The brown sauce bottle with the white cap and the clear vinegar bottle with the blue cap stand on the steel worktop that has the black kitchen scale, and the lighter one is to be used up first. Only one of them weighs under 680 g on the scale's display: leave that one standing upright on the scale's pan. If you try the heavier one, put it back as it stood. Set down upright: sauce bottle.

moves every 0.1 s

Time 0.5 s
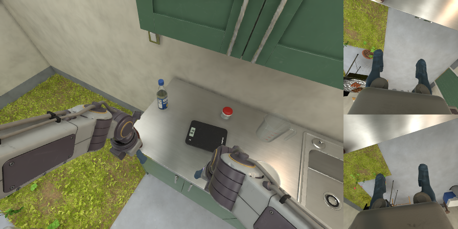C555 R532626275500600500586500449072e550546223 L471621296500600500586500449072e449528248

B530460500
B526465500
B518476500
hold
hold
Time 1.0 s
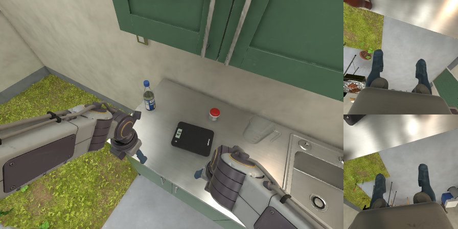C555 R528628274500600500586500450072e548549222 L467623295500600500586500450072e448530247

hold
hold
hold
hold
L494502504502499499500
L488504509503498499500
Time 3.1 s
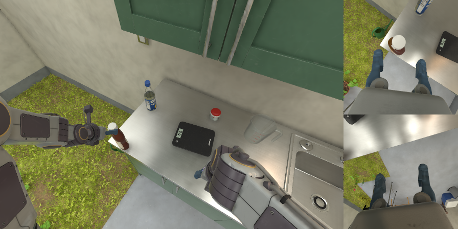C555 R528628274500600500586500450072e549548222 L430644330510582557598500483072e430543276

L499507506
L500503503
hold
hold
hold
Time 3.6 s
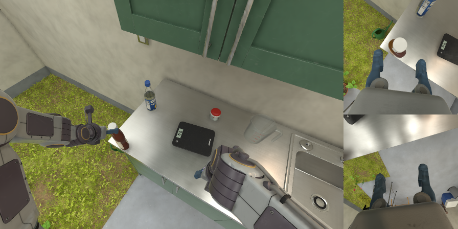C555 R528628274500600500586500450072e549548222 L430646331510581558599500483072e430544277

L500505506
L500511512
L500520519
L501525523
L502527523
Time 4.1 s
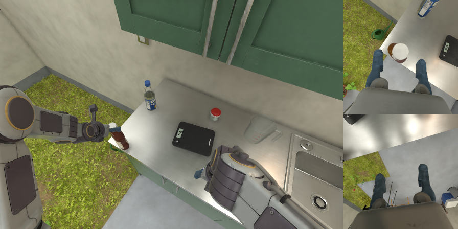C555 R528628274500600500586500450072e549548222 L430652337510581558599500483072e430549282

L502526521
L502521516
L501516511
L501509507
hold
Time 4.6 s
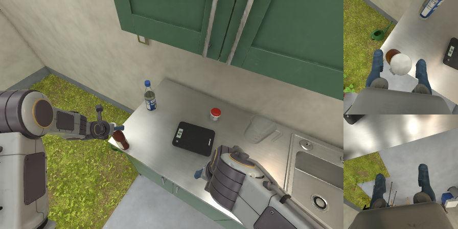C555 R528628274500600500586500450072e549548222 L431659343510581558599500483072e430558288

hold
L500500500500500500460
L500500500500500500460
L500500500500500500460
hold
L500500499500500500460
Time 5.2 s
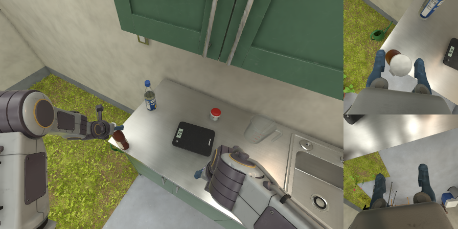C555 R528628274500600500586500450072e549548222 L431659343510581558599500483059e430558289

L500500499500500500460
L500500500500500500460
L500500500500500500460
L500500500500500500490
L500500500500500500490
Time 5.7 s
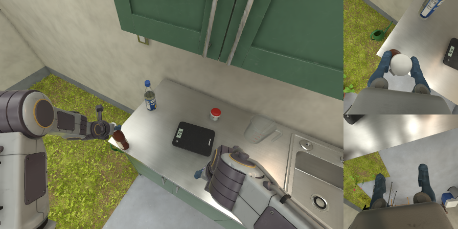C555 R528628274500600500586500450072e549548222 L431659343510581558599500483037e430558289

L500500500500500500490
hold
L500499500
L500494500
L500488500
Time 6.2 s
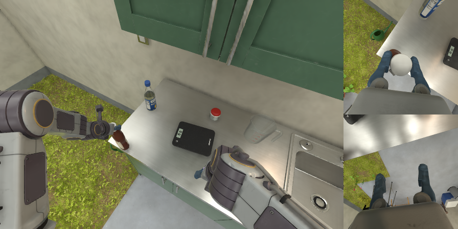C555 R528628274500600500586500450072e549548222 L431659343510581557599500483037e430558289

L500477501
L500470502
L500469501
L500471501
L500479500
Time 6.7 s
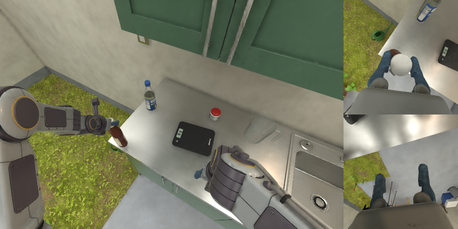C555 R528628274500600500586500450072e549548222 L431648343510581557599500483037e431551283

hold
L499494500501500500500
hold
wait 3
L500499501
hold
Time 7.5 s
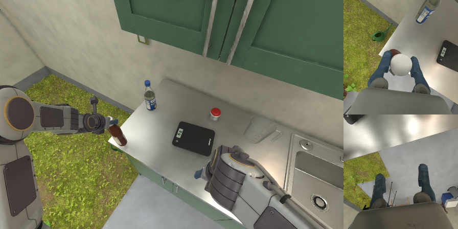C555 R528628274500600500586500450072e549548222 L430647343510581558599500483037e431549282

hold
L500498501
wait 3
L507497500
L515496501500501500500
L528494501500503500500
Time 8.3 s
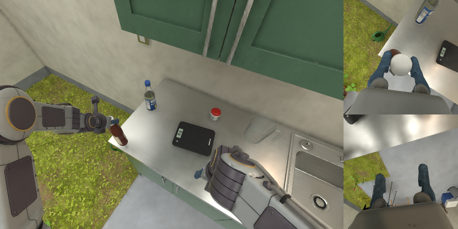C555 R528628274500600500586500450072e549548222 L432646343510581558599500483037e432549282

L538494502500505500500
L550493503500507500500
L560494503500509500500
L568493504500511500500
L572494504500512499500
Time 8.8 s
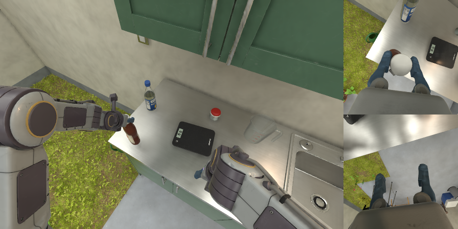C555 R528628274500600500586500450072e549548222 L452644344515581557597500474037e443548281

L574494504500514499500
L575495503500515499500
L575495503501515500500
L576496503501515500500
L575496503501515500500
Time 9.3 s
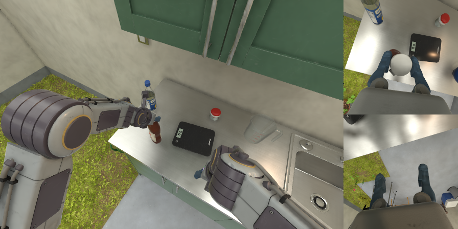C555 R528628274500600500586500450072e549548222 L482643346526581553590500456037e456551280

L575497503500515499500
L575498503500514499500
L574499504500514499500
L572500504501512499500
L568502504501510499500
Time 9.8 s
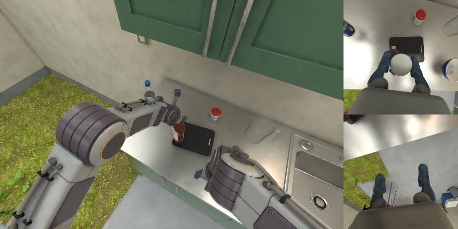C555 R528628274500600500586500450072e549548222 L511643347536581546579500439037e467560280

L561504503501507500500
L554507503500505500500
L544512503
L536516503
L524519502
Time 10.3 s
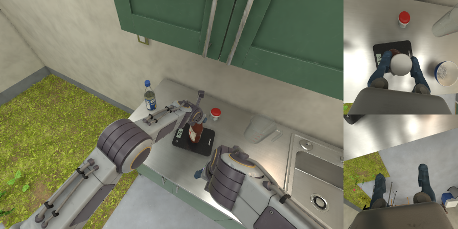C555 R528628274500600500586500450072e549548222 L533648348539581543575500434037e476575281

L514519502
L506516501
L501512502
L500507502
hold
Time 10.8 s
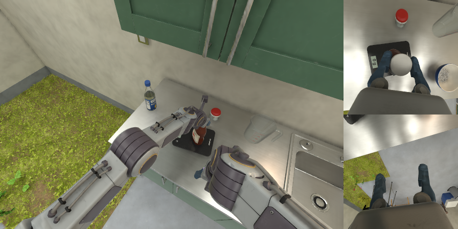C555 R528628274500600500586500450072e549548222 L537654348539581544575500434037e478583282

hold
L499499500
hold
hold
hold
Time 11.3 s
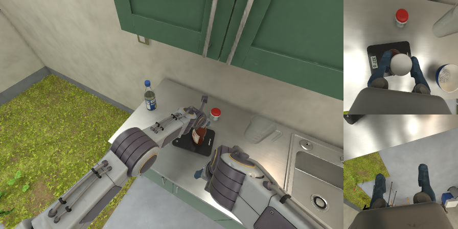C555 R528628274500600500586500450072e549548222 L537655348539581544575500434037e478583282

L500501501500500500528
hold
hold
hold
hold
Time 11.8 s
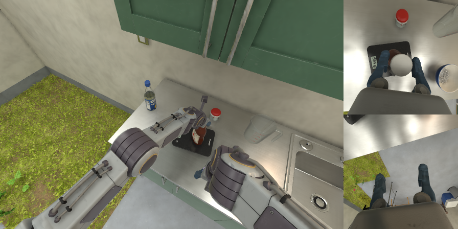C555 R528628274500600500586500450072e549548222 L537655348539581544575500434051e478584282

hold
hold
hold
L498496497500500500507
L494491493
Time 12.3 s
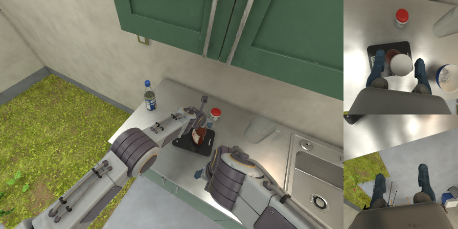C555 R528628274500600500586500450072e549548222 L536655348539581544575500434065e478584282

L488483486
L481475478
L474470470
L468467464
L467470461
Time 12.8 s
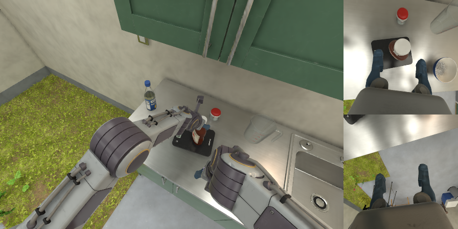C555 R528628274500600500586500450072e549548222 L529645340539580545575500434072e475565277

L468475463
L473482469
L479488476
L486492483
L492496490
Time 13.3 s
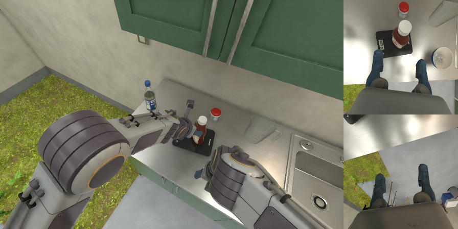C555 R528628274500600500586500450072e549548222 L518638328539581544575500434072e470550269

hold
hold
hold
hold
hold
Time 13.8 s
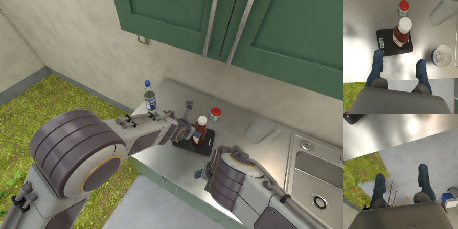C555 R528628274500600500586500450072e549548222 L518637327539581544575500434072e470549268

hold
hold
hold
hold
hold
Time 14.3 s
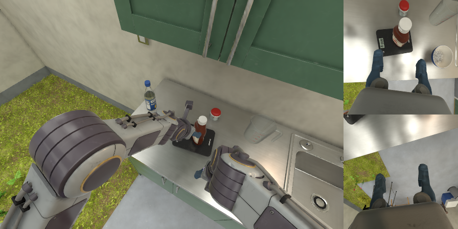C555 R528628274500600500586500450072e549548222 L518637327539581544575500434072e470549268

done
